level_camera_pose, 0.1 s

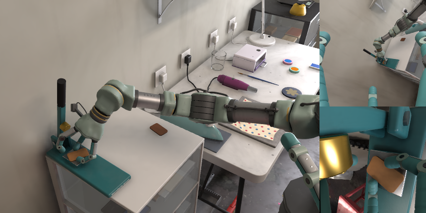R -270 746 757, -57 78 -23, 72 62 30, 47, tips 0 -35 139, 25 15 137, -26 15 137. L 172 359 298, -28 7 96, 88 42 23, 142, tips 0 82 147, 71 -41 147, -71 -41 147. Camera 792, 1 59 80, 100 -1 0
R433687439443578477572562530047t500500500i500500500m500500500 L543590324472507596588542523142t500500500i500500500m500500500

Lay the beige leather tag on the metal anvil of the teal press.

R433688439443579477573561530048t500496503i492508503m508508503
